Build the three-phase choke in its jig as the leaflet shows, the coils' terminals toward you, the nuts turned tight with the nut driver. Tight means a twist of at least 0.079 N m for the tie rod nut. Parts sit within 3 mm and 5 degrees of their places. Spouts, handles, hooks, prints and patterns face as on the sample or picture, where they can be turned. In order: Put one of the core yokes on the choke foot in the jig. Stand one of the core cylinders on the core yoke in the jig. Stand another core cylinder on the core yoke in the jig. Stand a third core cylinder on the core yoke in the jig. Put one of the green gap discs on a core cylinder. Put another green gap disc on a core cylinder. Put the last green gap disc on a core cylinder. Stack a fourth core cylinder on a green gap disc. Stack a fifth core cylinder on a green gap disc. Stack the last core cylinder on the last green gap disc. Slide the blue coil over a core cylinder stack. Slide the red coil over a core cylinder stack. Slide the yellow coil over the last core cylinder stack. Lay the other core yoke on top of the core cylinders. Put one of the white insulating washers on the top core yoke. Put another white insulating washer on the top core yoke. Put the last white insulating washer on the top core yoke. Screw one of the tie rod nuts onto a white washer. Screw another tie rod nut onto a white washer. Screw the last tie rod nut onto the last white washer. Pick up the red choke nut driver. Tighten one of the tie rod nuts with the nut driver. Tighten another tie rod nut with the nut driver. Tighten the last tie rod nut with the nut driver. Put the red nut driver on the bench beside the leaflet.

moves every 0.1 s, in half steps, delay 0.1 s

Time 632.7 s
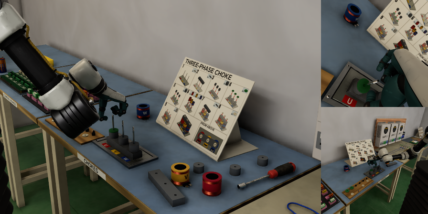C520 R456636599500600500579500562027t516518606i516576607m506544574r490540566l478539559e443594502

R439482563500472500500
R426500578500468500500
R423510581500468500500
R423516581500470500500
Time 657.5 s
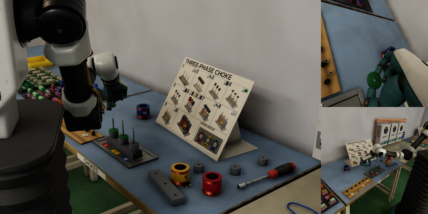C520 R455632614500600501513499599016t518524607i518567607m507544566r490541559l478540554e446597513

R551466409
R555480404
R557496404
R555506404498502501500
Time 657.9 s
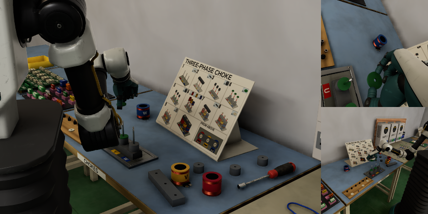C520 R468626593500600501514499599016t516525607i518567608m507544566r490541559l478540554e463605493

R553514408
R546516418t501501499
R535516438
R521512460
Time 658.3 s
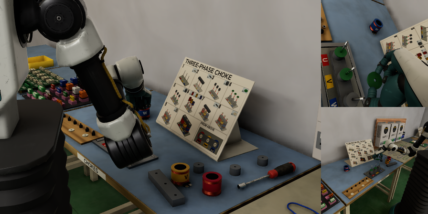C520 R478630576500600500515500599016t517525607i518567608m507544566r490541559l478540554e482602475

R509506481
hold
hold
hold
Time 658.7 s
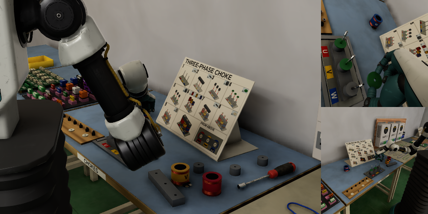C520 R479631573500600500515500599016t517525606i518567608m507544566r490541559l478540554e485601472

hold
R498500501
hold
hold
hold
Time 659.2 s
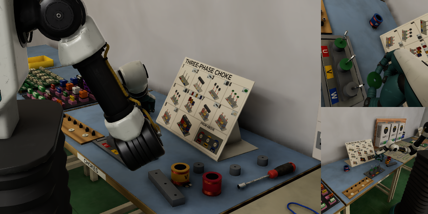C520 R479631574500600500515500599016t517525606i518567608m507544566r490541559l478540554e485601472

R490506493
R482516489
R481518487
R487514491
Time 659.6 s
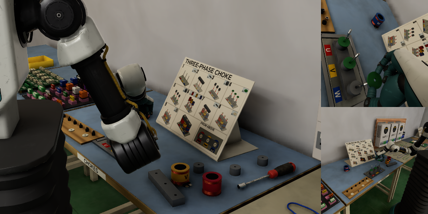C520 R477634572500600500515500599016t517525606i518567608m507544566r490541559l478540554e481603470

R494510496
R497508499
hold
hold
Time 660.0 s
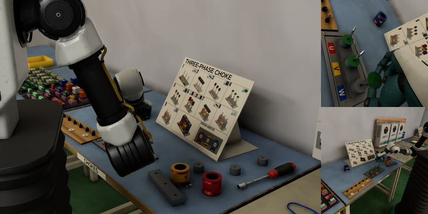C520 R476636571500600500515500599016t517525606i518567608m507544566r490541559l478540554e480604469

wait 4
R496496502
hold
hold
R497498499
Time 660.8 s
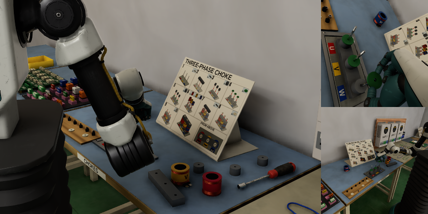C520 R476636571500600500515500599016t517525606i518567608m507544566r490541559l478540554e479604469

R497500499
R497508499
R498518501
R498526501
